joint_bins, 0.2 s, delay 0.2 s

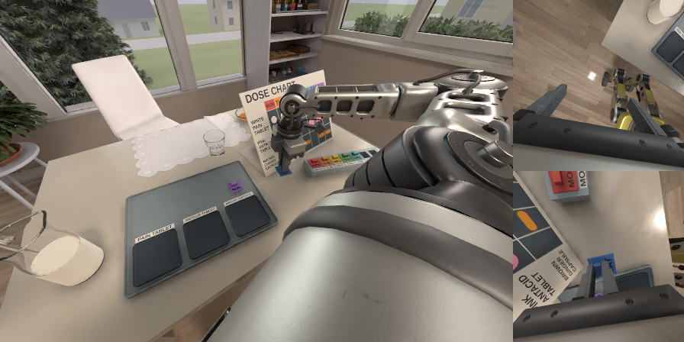R joints 105 98 -115 123 -97 83 -37, 294 -413 851, 0 0 -100, -89 46 0, 13. L joints 35 127 -3 129 136 -96 29, 221 337 1107, 0 0 -100, 0 -100 0, 110. Torso joints 359. Base. Head -48 46. Camera 94 -60 1233, 47 -52 -72, -74 -67 0

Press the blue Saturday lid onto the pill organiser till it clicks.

122 148 141 111 128 132 95 25 128 128 128 128 128 128 128 255 128 128 128 128 128 128
